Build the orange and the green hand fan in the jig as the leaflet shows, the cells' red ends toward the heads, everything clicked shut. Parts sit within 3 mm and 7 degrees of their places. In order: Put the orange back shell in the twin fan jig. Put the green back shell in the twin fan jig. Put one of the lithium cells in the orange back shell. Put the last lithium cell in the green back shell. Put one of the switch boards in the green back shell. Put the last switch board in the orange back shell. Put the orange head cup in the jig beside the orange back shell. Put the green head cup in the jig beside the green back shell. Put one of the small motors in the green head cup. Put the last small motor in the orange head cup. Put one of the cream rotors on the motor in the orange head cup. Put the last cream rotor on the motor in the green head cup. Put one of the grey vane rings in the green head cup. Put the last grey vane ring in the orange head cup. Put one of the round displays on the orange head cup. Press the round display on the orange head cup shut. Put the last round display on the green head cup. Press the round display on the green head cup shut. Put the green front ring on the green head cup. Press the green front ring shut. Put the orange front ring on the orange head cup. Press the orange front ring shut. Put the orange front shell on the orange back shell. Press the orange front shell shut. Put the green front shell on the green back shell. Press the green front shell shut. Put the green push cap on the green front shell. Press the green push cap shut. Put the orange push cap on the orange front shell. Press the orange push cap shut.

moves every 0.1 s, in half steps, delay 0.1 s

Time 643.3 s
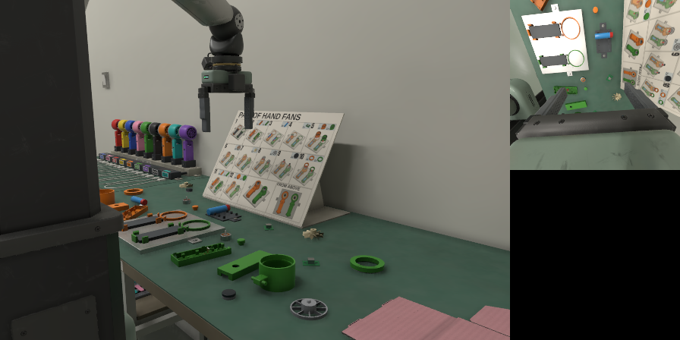C510 R484515480500600500575500566110e437436406

hold
B503500500
B512500500
B525500500
B537500500
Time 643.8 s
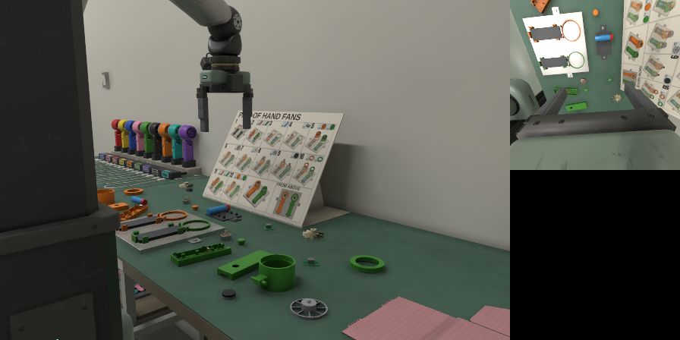C510 R482515483500600500575500566110e436436408

B547500500
B555500500
B560500500
B563500500
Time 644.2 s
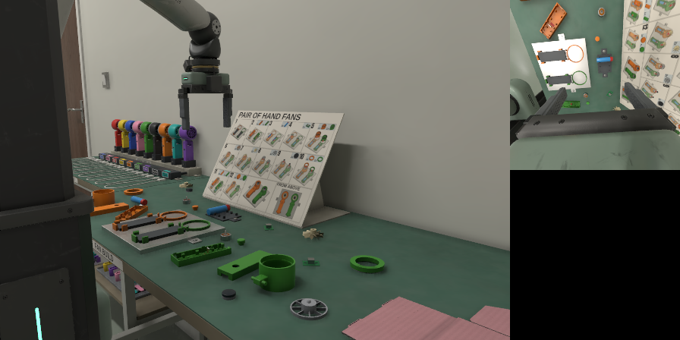C510 R468515499500600500575500566110e423436422

B563500500
B560500500
B556500500
B549500500
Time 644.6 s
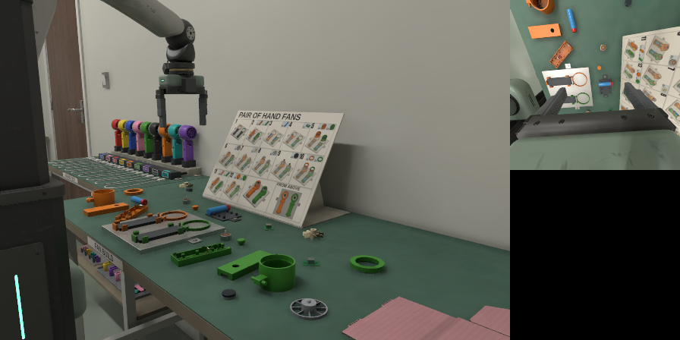C510 R450515520500600500575500566110e405436443

B539500500
B529500500
B517500500
hold
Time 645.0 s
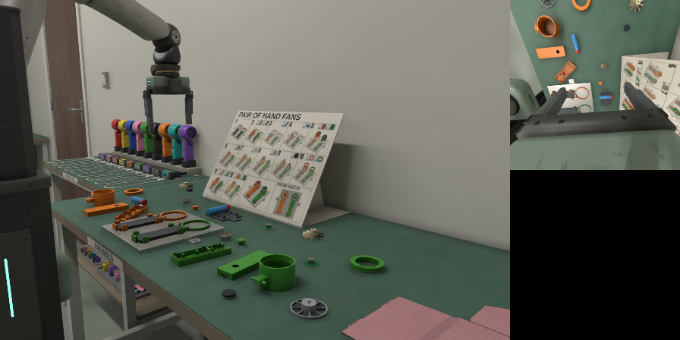C510 R439515532500600500575500566110e393436457

hold
hold
hold
hold
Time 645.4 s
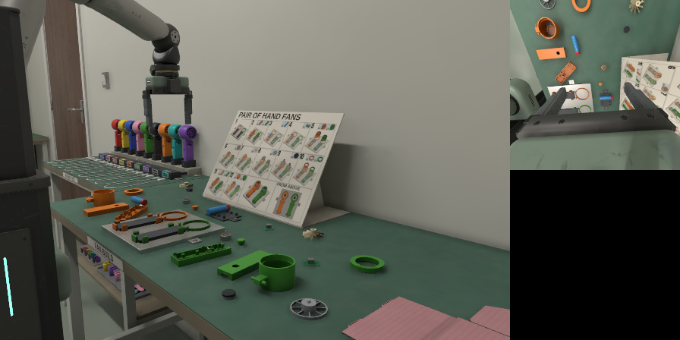C510 R439515532500600500575500566110e393436458

R494508492500502500460
R487516485500508500460
R483522481500520500460
R483526479500536500484
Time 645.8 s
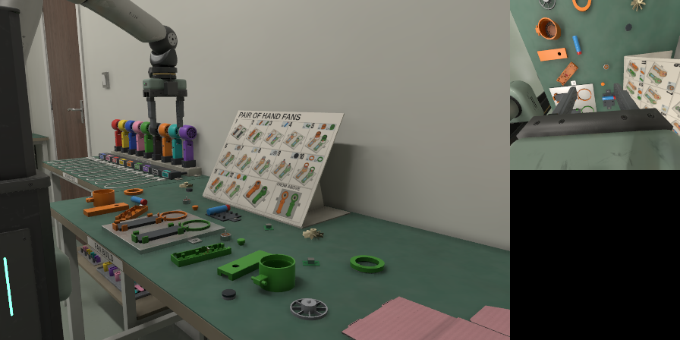C510 R437518530500600500578500562065e391435457

R483526477500556500500
R481524479500572500500
R481526479500582500500
R481526479500588500500
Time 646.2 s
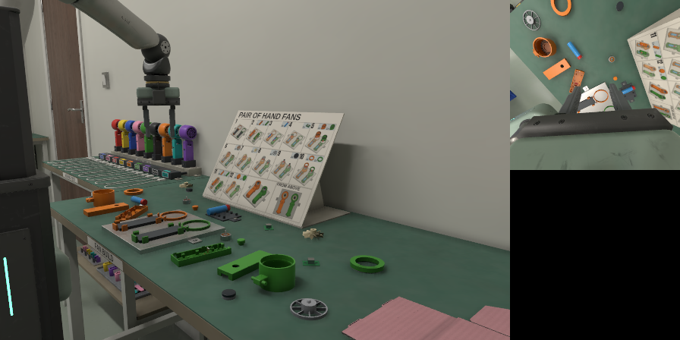C510 R433524526500600500598500521054e388434454

R483526479500590500500
R485528479500590500500
R483528479500590500500
R483528481500590500500
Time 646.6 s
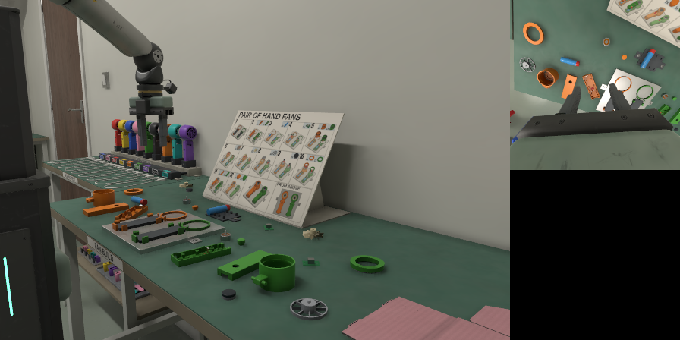C510 R430530521500600500589500454054e385433452

R483528481500592500500
R485528481500590502500
R485530481500590502500
R485532483500590500500
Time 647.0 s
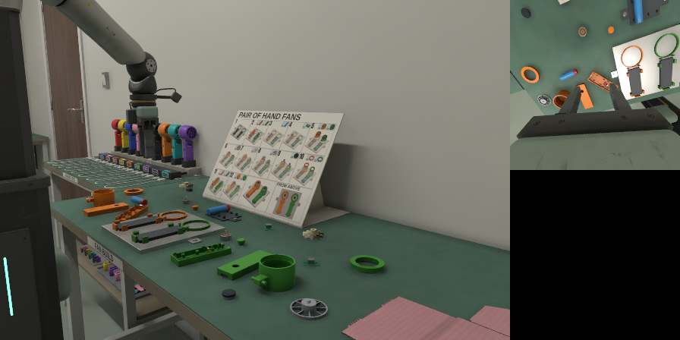C510 R426536517500600500539500408054e383432451

R485530483500590500500
R487530483500590500500
R487532485500592500500
R487534487500592500500
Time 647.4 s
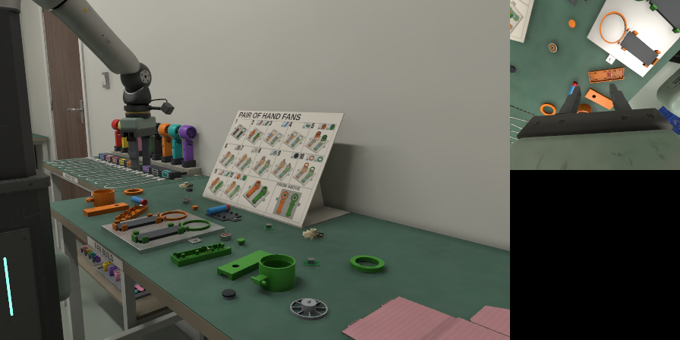C510 R423543513500600500472500404054e382432451

R489534487500590500500e502502506
R489534487500590500500
R489536487500590500500
R490536491500590500500
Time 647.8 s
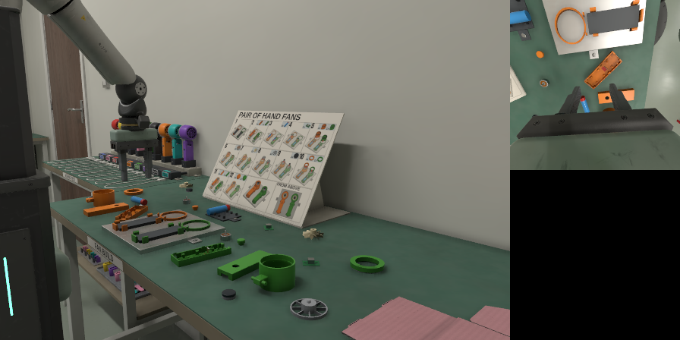C510 R420551510500600500417500444054e382433453

R494536492500584500500
R494536492500574500500
R496538494500556500500
R496538494500538500500
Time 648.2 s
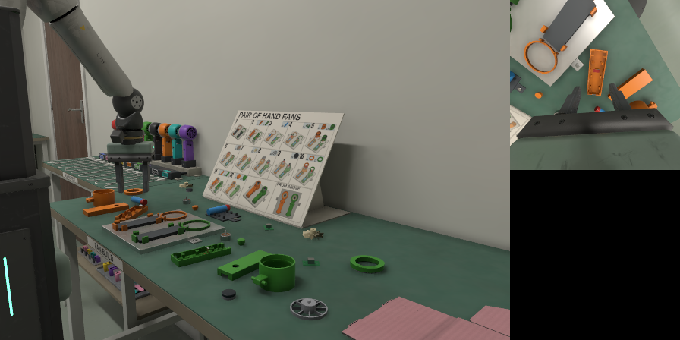C510 R419559508500600500400500501054e381434458

R498534496500522500500
R500526498
R500514500500502500500
hold
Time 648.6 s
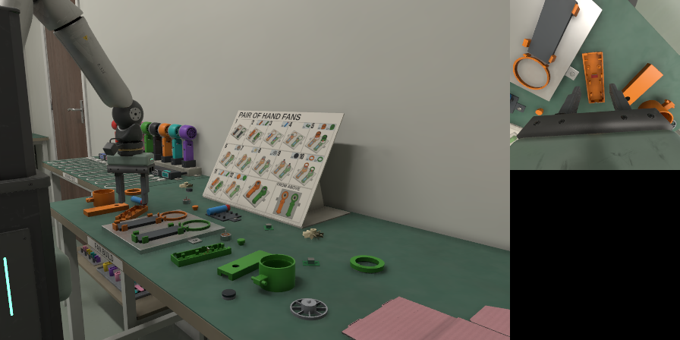C510 R418566507500600500401500515054e382436464

hold
hold
R500508500
R500516498
R500520498
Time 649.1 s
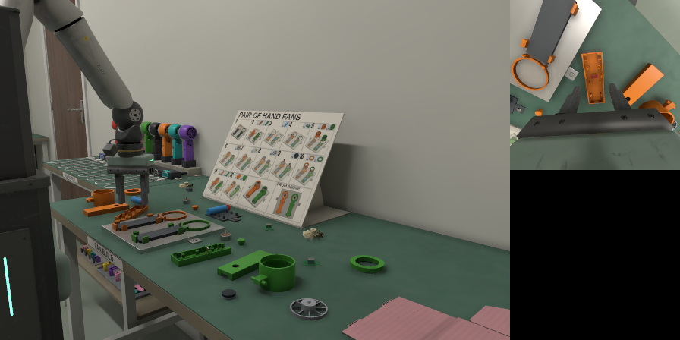C510 R418566507500600500401500515054e382437465

R498518500
R498518502
R500516500
R500510500
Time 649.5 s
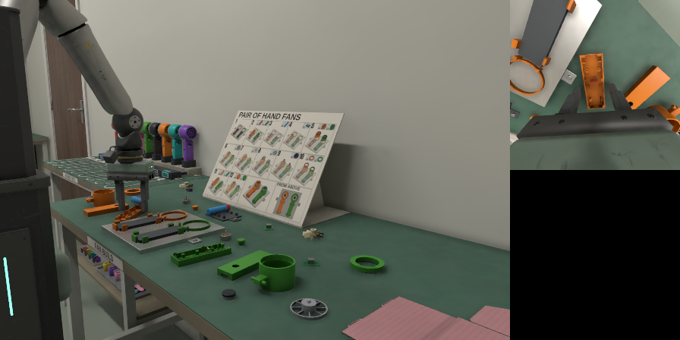C510 R418570507500600500401500515054e383438468

R500506500
hold
hold
R500500500500500500460
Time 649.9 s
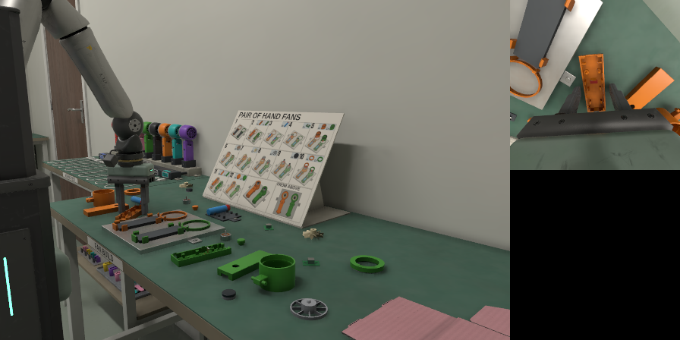C510 R418572507500600500401500515054e384439469

R500500500500500500460
R500500500500500500460
R500500500500500500490
R500500500500500500490
R500500500500500500490
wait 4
R500486500
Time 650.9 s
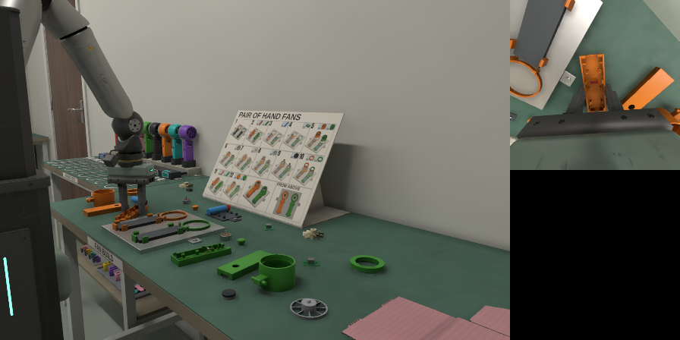C510 R418572507500600500401500515037e384439469

R500472500e497488474
R502466496500494500500
R504466492500482500500
R507470484500458500500
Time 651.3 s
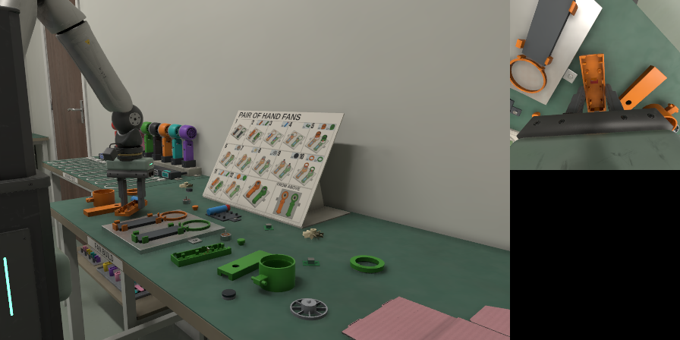C510 R418567507500600500401500513037e383437465

R509476476500436500500
R511482471500422500500
R511486469500414500500
R512490467498410500500
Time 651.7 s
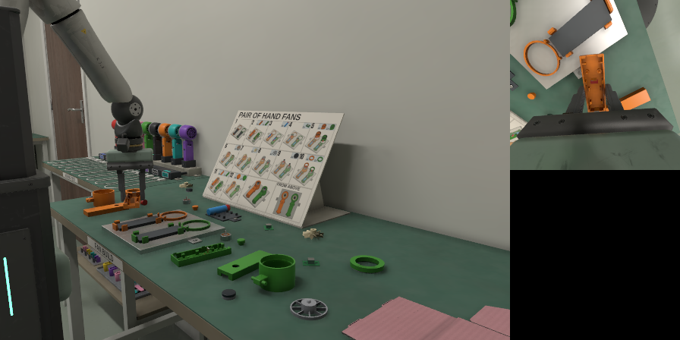C510 R420562502500600500405500470037e383434457

R512492467498410500500
R512494467500410500500
R512494467500410500500
R512494467500410500500
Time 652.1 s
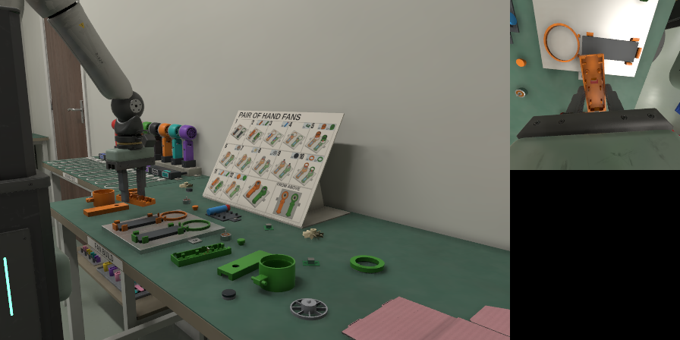C510 R423560495500600500445500416037e384432450

R512494467500410500500
R514496467500410500500
R514498467500410500500
R512498467498414500500
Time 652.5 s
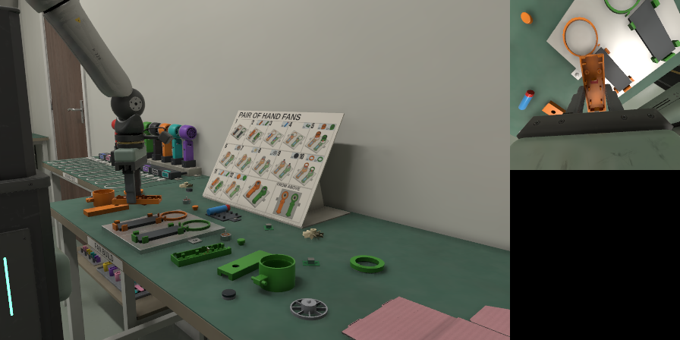C510 R425559488500600500511500401037e385431445

R512500467498424500500
R512506467500446500500
R511512469500470500500
R507516482500488500500
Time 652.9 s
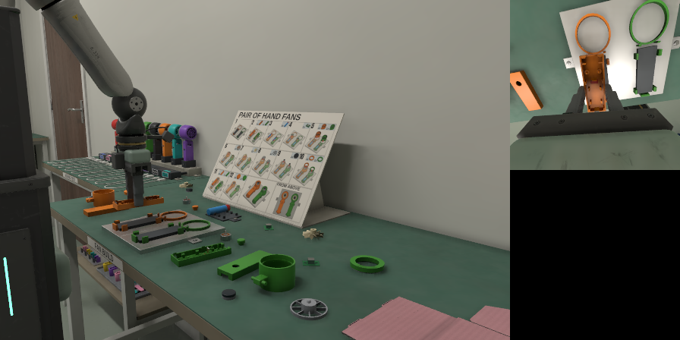C510 R428559480500600500561500421037e385431442

R504520496
R500514500
R498508500
hold
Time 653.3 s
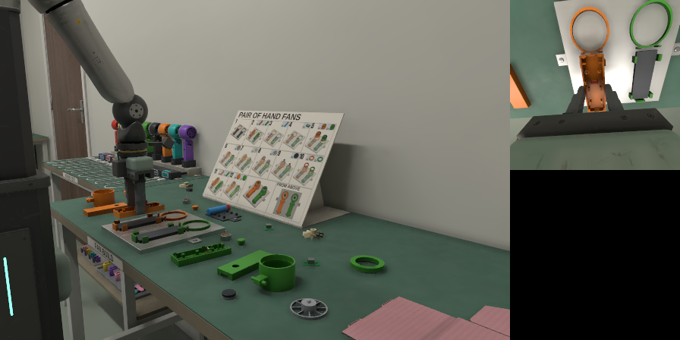C510 R429563478500600500565500424037e387431444

hold
hold
R500506500
R502512500
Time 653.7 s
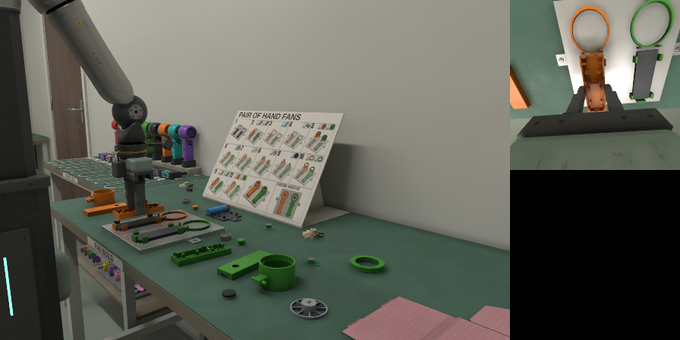C510 R429563478500600500565500424037e387431445

R502514500
R500514500
R498510498
R498508498
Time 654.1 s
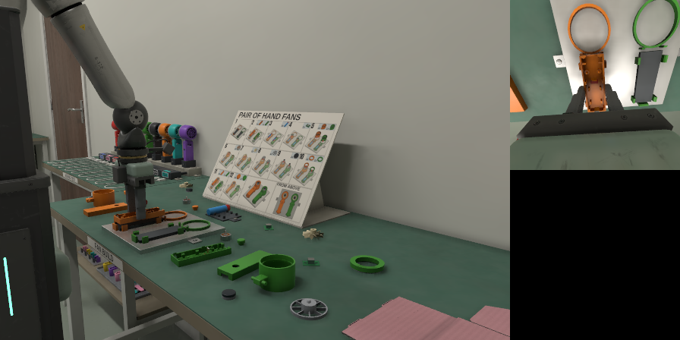C510 R429566478500600500565500424037e389432447

R500506498
R500506500
R500506500
R500506500
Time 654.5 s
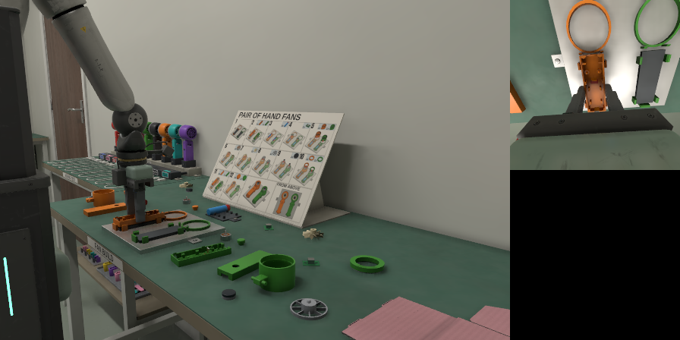C510 R429567478500600500565500424037e390433448

hold
hold
R500502500500500500511
hold
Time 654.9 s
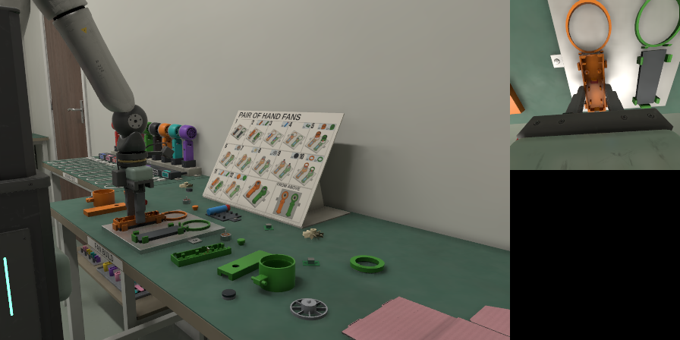C510 R429568478500600500565500424037e390433449

hold
hold
R500490500
R502476500
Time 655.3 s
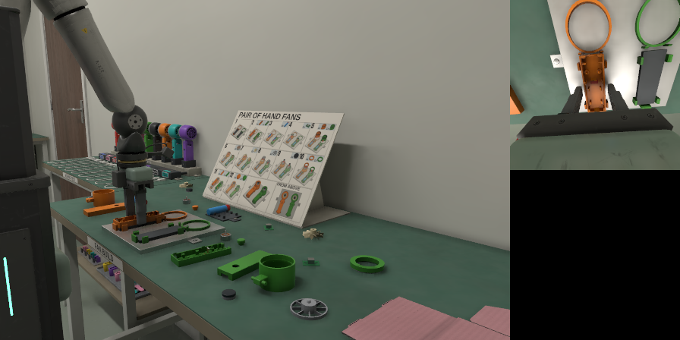C510 R429568478500600500565500424048e390433449

R513466487
R536464466500502500500
R559470443500504500506
R578482424500506500500
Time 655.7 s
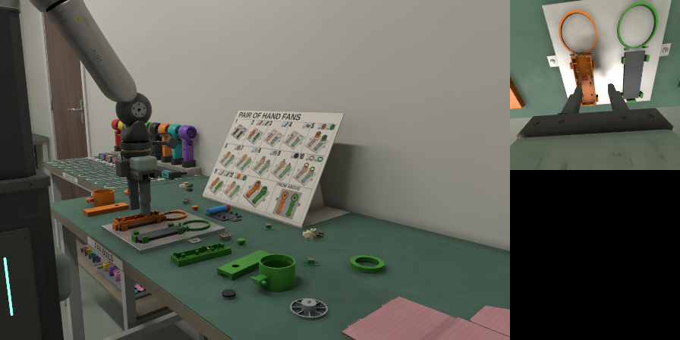C510 R434561473500600500565500424049e387431443

R590494413500506500500
R594500409498506500500e550510498
R594504409498508500500
R592508409500508500500
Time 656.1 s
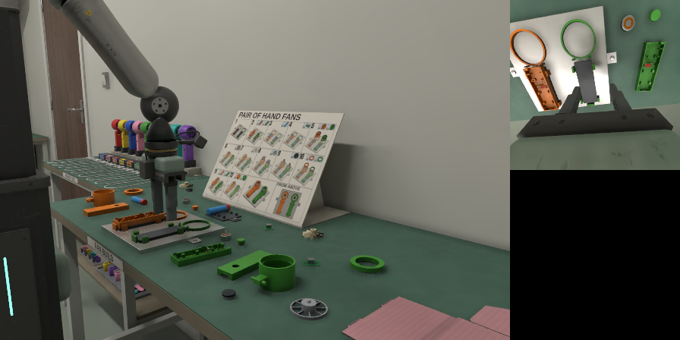C510 R454559454500600500561500421054e394432441

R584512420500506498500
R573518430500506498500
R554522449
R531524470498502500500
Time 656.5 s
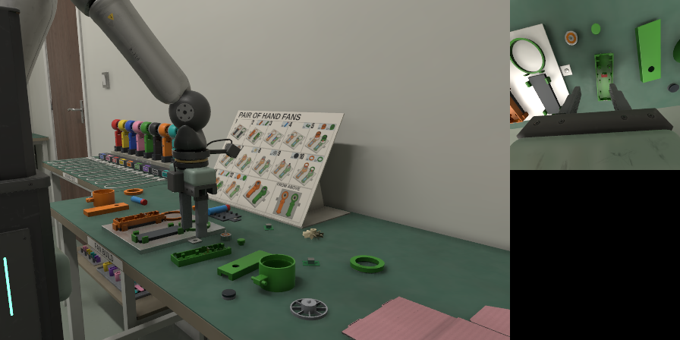C510 R471563437500600501557501418054e408437441

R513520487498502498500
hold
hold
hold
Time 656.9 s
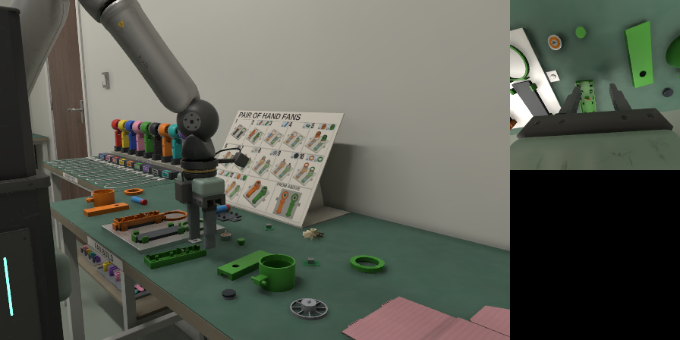C510 R474566434500600500556500417054e414439441

hold
R490496498
R476492495
R460494492
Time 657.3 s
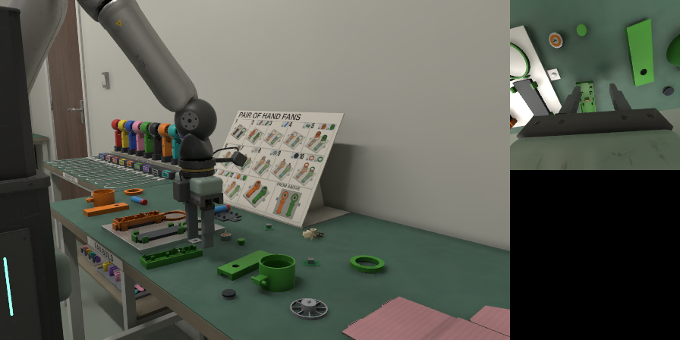C510 R472565434500600500556500417054e413439441

R447500491
R456504492
R472506495
R486506499
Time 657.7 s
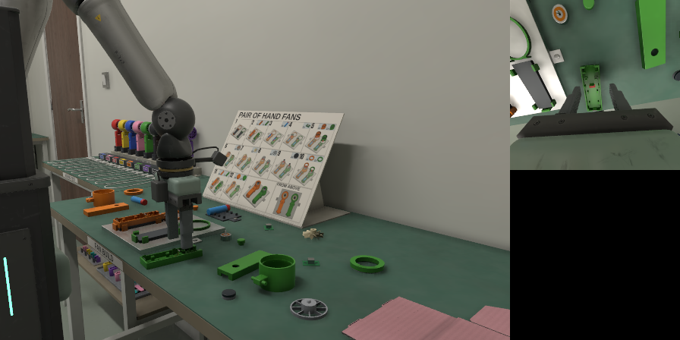C510 R463565432501600500556500417054e407436439

hold
hold
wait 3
R502500498
hold
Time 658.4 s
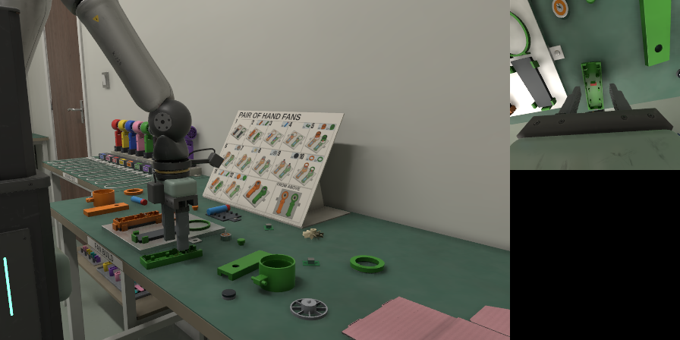C510 R461566432500600500556500417054e406436439

hold
hold
R496500500
R492502498
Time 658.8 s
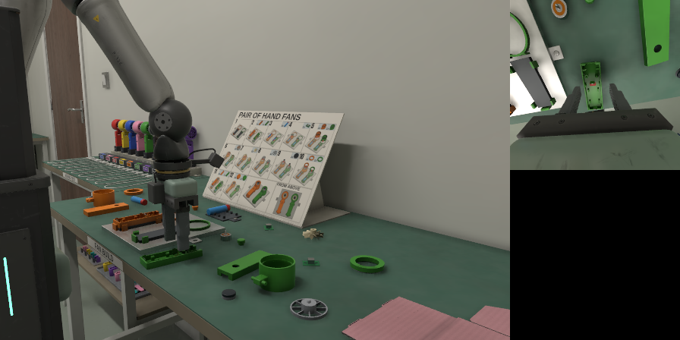C510 R462566432500600500556500417054e406436439

R490504498
R492504498
R496508498
R498512498
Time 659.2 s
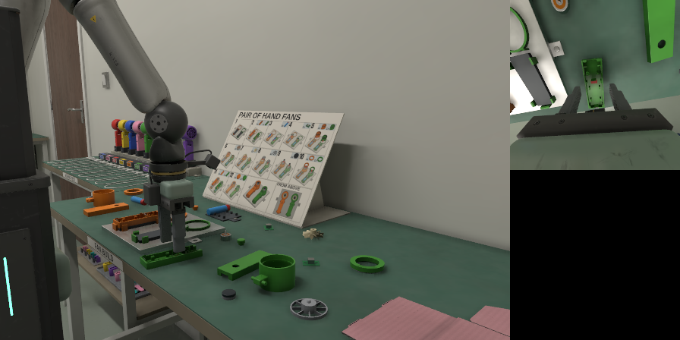C510 R460567432500600500556500417054e406435438

R498516500
R498518500
R500518500
R500514500
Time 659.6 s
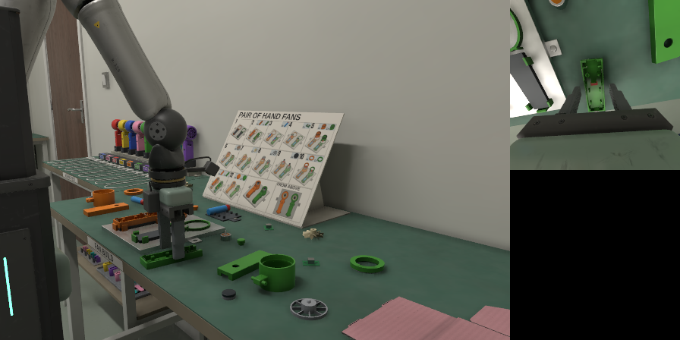C510 R459570431500600500556500417054e408437439

R500508500
R500506500
hold
hold
